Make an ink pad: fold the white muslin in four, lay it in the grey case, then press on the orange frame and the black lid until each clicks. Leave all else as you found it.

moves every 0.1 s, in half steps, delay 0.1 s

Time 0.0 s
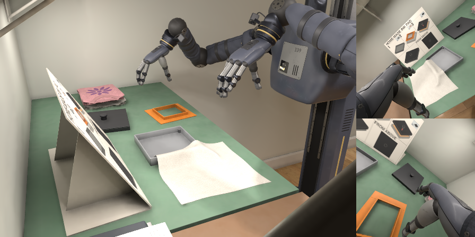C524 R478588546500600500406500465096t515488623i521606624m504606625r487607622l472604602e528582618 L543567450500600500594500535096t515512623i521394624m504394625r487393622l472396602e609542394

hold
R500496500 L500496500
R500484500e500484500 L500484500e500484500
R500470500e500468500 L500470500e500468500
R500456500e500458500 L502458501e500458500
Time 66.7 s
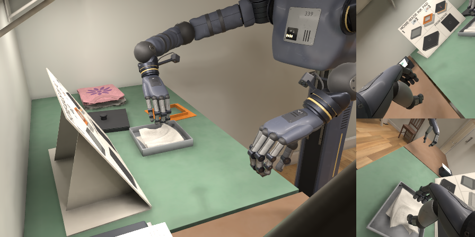C524 R487601483500600500537500407044t515517624i521577625m504576625r487577622l472579609e507547576 L547588387483599497597517518035t515478624i521428626m504428625r487427622l472426609e659540394

hold
Rt500498500i500503500m500501500
Rt500486501i500517499m500510500r500504500l500501500
Rt497468497i500532494m499525497r500518499l499510499
Rt498457488i500540487m500541489r500533494l499523494
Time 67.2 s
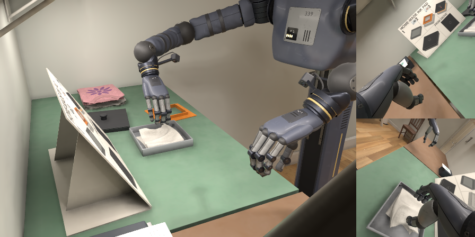C524 R487601483500600500537500407062t515508625i521588625m504583625r487580622l472580609e507547576 L547588387483599497597517518035t515478624i521428626m504428625r487427622l472426609e659540394

Rt500465485i500533485m500537487r500541487l497536483
Rt501478485i500521488m500523490r500530488l498531480
Rt502491491m500514492l500518485
Rt501496495m500507495r500509494l501507492
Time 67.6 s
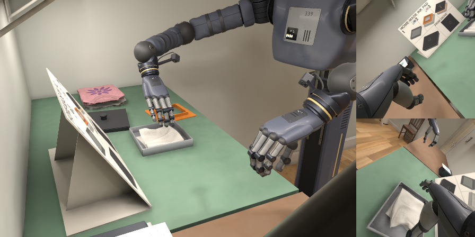C524 R487601483500600500537500407096t514466609i521628609m504625612r487624610l469619591e507547576 L547589387483599497597517518035t515478624i521428626m504428625r487427622l472426609e659540394

Ri500501499l500505494
R499498504500502500500t500507507i500490508m500489509r500493506l502495505
R499494510500506500500t500512510i500486511r500487510l502491509
R500488521500514500500t500511509m500489509r500491507l502491509
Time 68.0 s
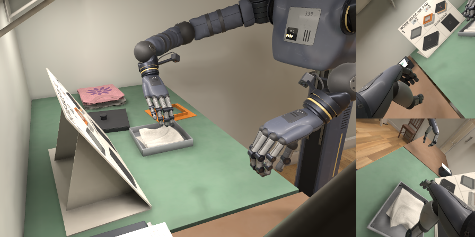C524 R487600483500600500536501407096t515468610i521624612m504624614r487625610l471620589e507547576 L547589387483599497597517518035t515478624i521428626m504428625r487427622l472426609e659540394

R498482535500524500500t500507505i500496503m500497502r500495503l500496503
R498478547498532499500t500499499i500498501m500499500l500499501
R497478556498536499500t500495496m500499500
R497482556500536500500t500499499
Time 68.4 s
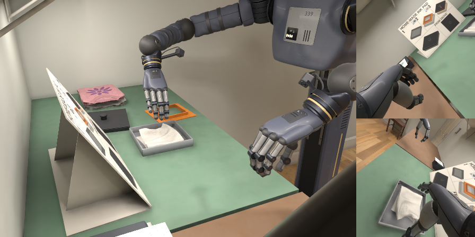C524 R486596492500600500517500401096t515475616i521616618m504618618r487617615l472614595e508545586 L547589387483599497597517518035t515478624i521428626m504428625r487427622l472426609e659540394

R499486552500536500500t500502501m500499501
R499490550500538500500
R498492547500538500500t500503502
R498494547500536500500t500503502i500498501m500498501e518478550
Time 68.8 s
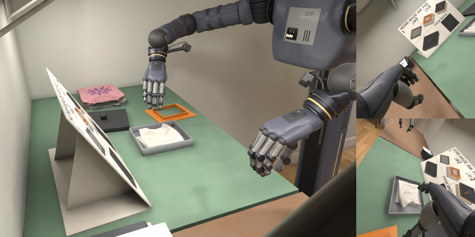C524 R486594503500600500489500401096t515476616i521616618m504617619r487617615l472614595e512542601 L547589387483599497597517518035t515478624i521428626m504428625r487427622l472426609e659540394

R497498549501536498500t500509503i500494502m500496501
R497498551501538498500t500501500i500501500m500501500
R499502552500538500500t500498499i500503499m500502499
R499502550500538500500
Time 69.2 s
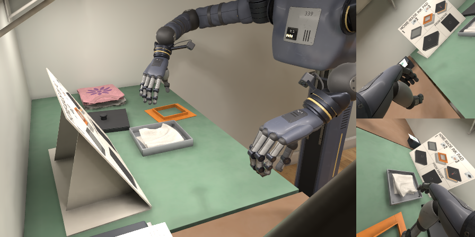C524 R485593514500600500462500408096t515481618i521614619m504616620r487617615l472614595e516538611 L547589387483599497597517518035t515478624i521428626m504428625r487427622l472426609e659540394

R498504547500536500500
R498506547502536501500
R498508547503538499500
R497512549501538498500
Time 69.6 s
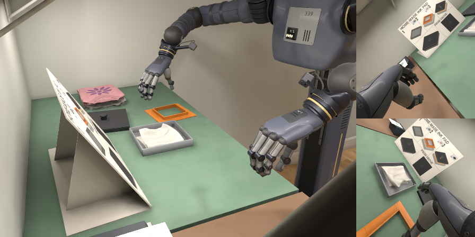C524 R485594524500600500438500422096t515478617i521616618m504617619r487617615l472614595e521537620 L547588387483599497597517518035t515478624i521428626m504428625r487427622l472426609e659540394

R497518556500538500500
R497522556500536500500
R499522552500532500500
R498520539500526500500
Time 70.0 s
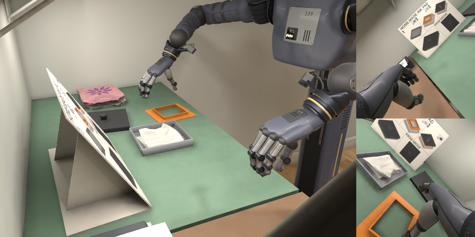C524 R484598536500600500419500442096t515478617i521616618m504617619r487617615l472614595e526535626 L547588387483599497597517518035t515478624i521428626m504428625r487427622l472426609e659540394

R499516525500518500500
R500508513500510500500
R500504506
hold
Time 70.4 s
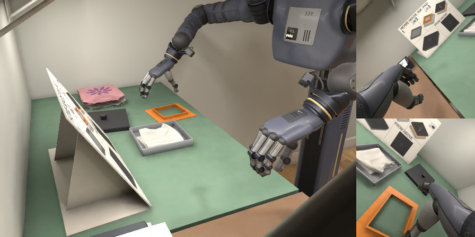C524 R484601541500600499412500452096t515478617i521616618m504617619r487617615l472614595e529535629 L547589387483599497597517518035t515478624i521428626m504428625r487427622l472426609e659540394

R500500500
hold
R505502497
R509510497
R519522493
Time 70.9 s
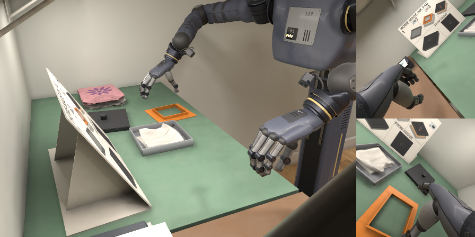C524 R484601541500600500412500452096t515478617i521616618m504617619r487617615l472614595e529535629 L547588387483599497597517518035t515478624i521428626m504428625r487427622l472426609e659540394

R530536491
R532542491
R525540493
R516536495
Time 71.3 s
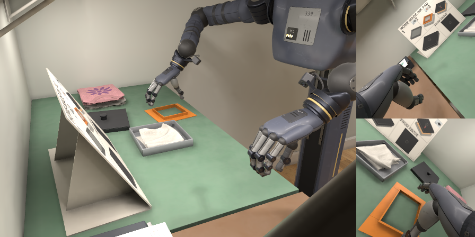C524 R490609539500600500412500452096t515478617i521616618m504617619r487617615l472614595e528538628 L547588387483599497597517518035t515478624i521428626m504428625r487427622l472426609e659540394

R509532499
R503528499
R500524500
R500516500
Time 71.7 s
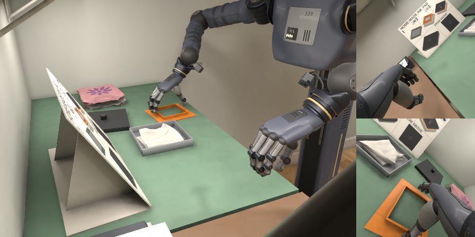C524 R491616538500600500412500452096t515478617i521616618m504617619r487617615l472614595e528541626 L547588387483599497597517518035t515478624i521428626m504428625r487427622l472426609e659540394

hold
hold
Rt500504502i500494503m500496502r500496503l500496503
Rt500511506i500487507m500488506r500488506l500489508
Ri500488506r500488505
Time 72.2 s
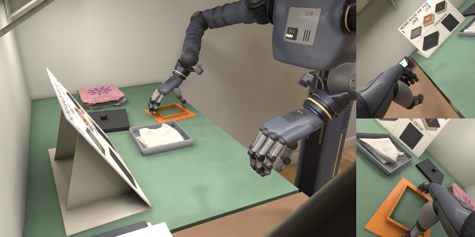C524 R491617538500600500412500452096t515479618i521615619m504616620r487616616l472613596e528542626 L547588387483599497597517518035t515478624i521428626m504428625r487427622l472426609e659540394

Ri500489504m500489504r500488503l500490506
Rt500503501i500499501m500502500r500496501l500497502
Rt500510503i500499501m500503499r500498501
Rt500519504i500497501m500501499
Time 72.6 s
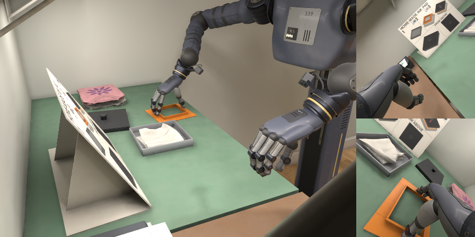C524 R491617538500600500412500452096t515483621i521604625m504604625r487603621l472601604e528542626 L548588387483599497597517518035t515478624i521428626m504428625r487427622l472426609e659540394

Rt500521504i500492502m500497500r500497501
Ri500490503
R498490499t500521505i500485504m500493502l501496502
R498476499
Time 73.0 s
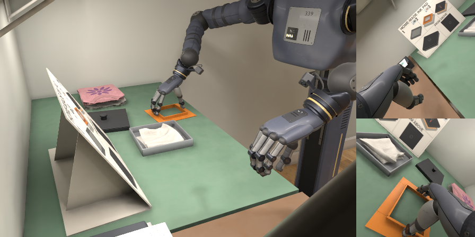C524 R492617539500600500412500452096t515488623i521607624m504607624r487606621l472602604e528542626 L548588387483599497597517518035t515478624i521428626m504428625r487427622l472426609e659540394

R500454500i500486504
R501436498m500495501
R497428484e492476498
R493430469500502500500
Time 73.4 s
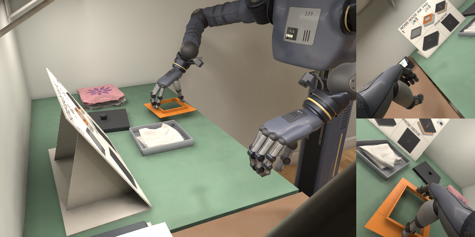C524 R491608538500600500412500452096t515486622i521605624m504605625r487605621l472598605e528538628 L547588387483599497597517518035t515478624i521428626m504428625r487427622l472426609e659540394

R484440443500504500500
R480456423501504498500
R476470409500506500500
R475484404500508500500
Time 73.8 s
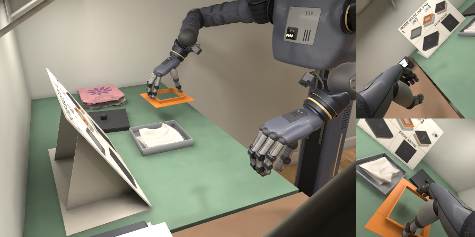C524 R489595527500600500411500454096t515486622i521605625m504605625r487604622l472598606e521539619 L548588387483599497597517518035t515478624i521428626m504428625r487427622l472426609e659539394

R476494402500508500500
R476500402500506500500e460520400
R475510404499506502500e468516400
R477516407499506502500
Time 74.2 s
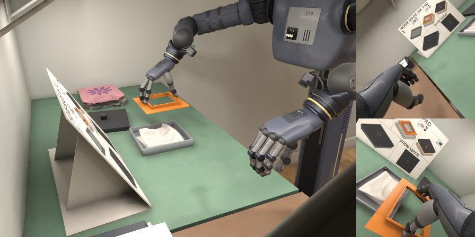C524 R484593506501600500409501459096t515486622i521605625m504605625r487604622l472598606e511545598 L547589387483599497597517518035t515478624i521428626m504428625r487427622l472426609e659539394

R480524416499506502500
R483528428
R486526450500502500500
R492516472500502500500t499522505i499489503m500496500r501497501
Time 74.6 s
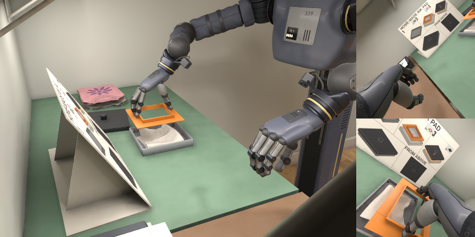C524 R479598488500600500407500462096t515486622i521605625m504605625r487604622l472598606e508549578 L547589387483599497597517518035t515478624i521428626m504428625r487427622l472426609e659539394

R497508489
hold
hold
hold
